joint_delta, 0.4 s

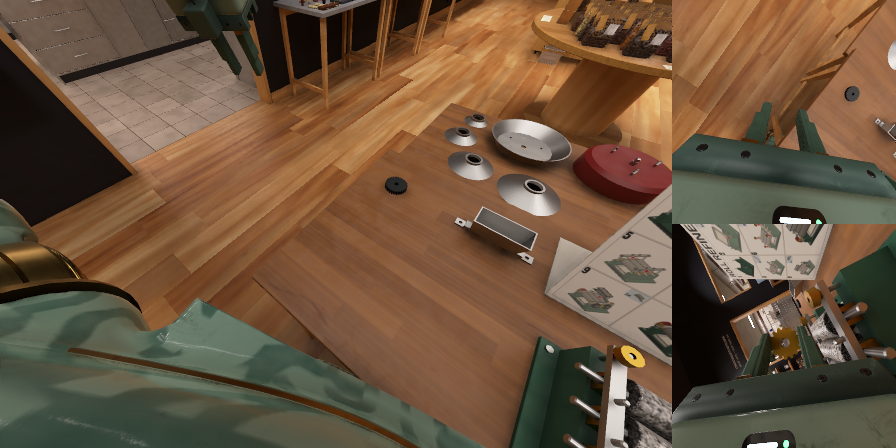R joints 110 132 -116 98 -40 84 -27, 265 -518 998, 73 66 -18, -26 3 -96, 37. L joints 146 62 -120 100 132 -100 75, 521 372 1149, 34 0 -94, 17 -98 6, 35. Torso joints 294. Base. Camera 149 29 1319, 53 23 -82, 40 -92 0

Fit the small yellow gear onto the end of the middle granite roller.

R545502409328447674342490 L497500499500497503499500 T502 B500500500
